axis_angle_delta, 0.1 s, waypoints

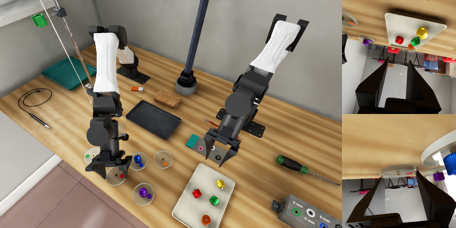R 521 19 13, 58 39 -72, -57 82 0, 68. L 336 285 104, 76 -2 -65, 3 100 0, 42. Camera 618 311 634, -53 -35 -77, -54 84 -1

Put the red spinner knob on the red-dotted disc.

right position: -2.2 -1.5 2.9; rotation: -0.66 0.68 0.31 0.6; gripper: 5.9
left position: 1.4 -0.7 -0.9; rotation: -0.28 0.45 0.84 16.9
